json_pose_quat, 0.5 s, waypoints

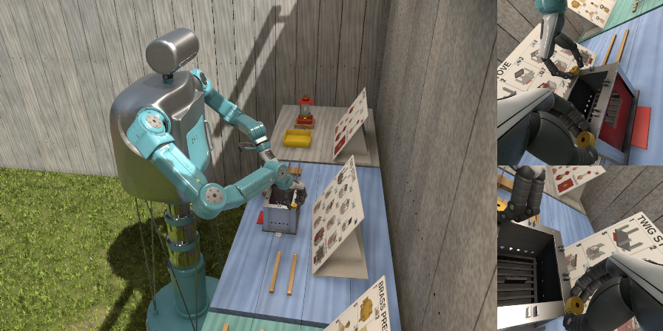R 491 -28 137, 0 -1 -100, 68 73 -1, 24, tips 14 27 124, 24 66 125, 6 67 125. L 378 126 137, -1 0 -100, -79 61 1, 23, tips 15 -28 124, 23 -65 125, 6 -67 125. Base. Camera 613 -1352 1073, -19 85 -50, 98 20 -3
{"right": {"position": [0.491, -0.028, 0.137], "rotation": [0.001, 0.366, 0.930, -0.006], "gripper": 0.024, "thumb": [0.014, 0.027, 0.124], "index": [0.024, 0.066, 0.125], "middle": [0.006, 0.067, 0.125]}, "left": {"position": [0.378, 0.126, 0.137], "rotation": [0.003, 0.443, -0.896, -0.002], "gripper": 0.023, "thumb": [0.015, -0.028, 0.124], "index": [0.023, -0.065, 0.125], "middle": [0.006, -0.067, 0.125]}, "base": [0.000, 0.000, 0.000]}

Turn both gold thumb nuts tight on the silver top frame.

{"right": {"position": [0.493, -0.029, 0.137], "rotation": [0.001, -0.069, 0.998, -0.001], "gripper": 0.023, "thumb": [0.015, 0.028, 0.124], "index": [0.024, 0.068, 0.125], "middle": [0.006, 0.066, 0.125]}, "left": {"position": [0.379, 0.126, 0.138], "rotation": [0.001, 0.789, -0.615, 0.000], "gripper": 0.021, "thumb": [0.015, -0.030, 0.124], "index": [0.024, -0.067, 0.125], "middle": [0.006, -0.067, 0.126]}}
